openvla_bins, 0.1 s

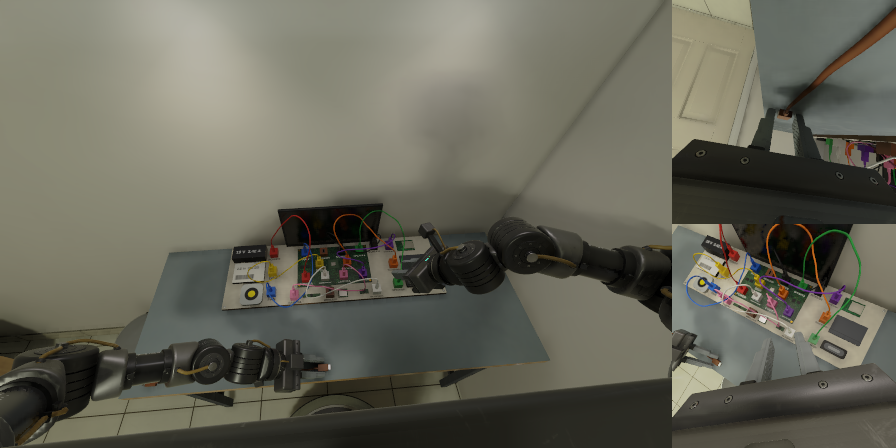R 163 112 677, -41 17 90, 71 -55 43, 29. L -45 382 731, 78 33 53, -9 -78 61, 25. Base. Head -5 52. Camera 826, 0 -62 -79

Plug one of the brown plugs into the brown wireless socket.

128 128 128 128 128 128 68 128 128 128 128 128 128 1 128 128 128 128 128
